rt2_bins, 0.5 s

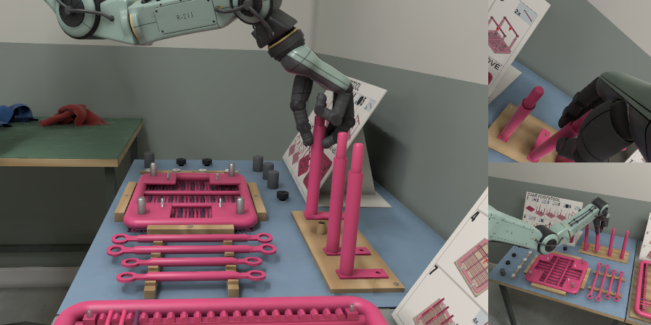R 819 -96 194, -1 -1 -100, 98 21 -1, 12, tips 20 40 148, 31 71 150, 8 70 149, -13 51 68. Base. Camera 832 -946 372, -16 95 -27, 98 18 3

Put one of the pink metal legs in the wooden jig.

0 63 158 132 126 128 98 255 128 128 128 128 128 128 128 128 128 128 128 128 128 128 128
